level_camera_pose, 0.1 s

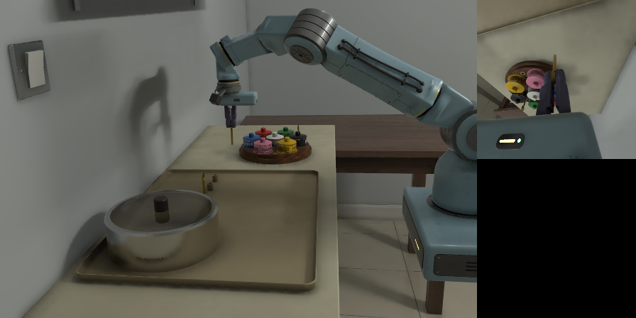R -39 322 1354, -1 100 -1, -99 0 16, 4. Base. Camera 457, -2 30 95, 100 5 0
R490580589499600499401500516004 B500500500

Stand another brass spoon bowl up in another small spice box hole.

R495578602499600499401499516000
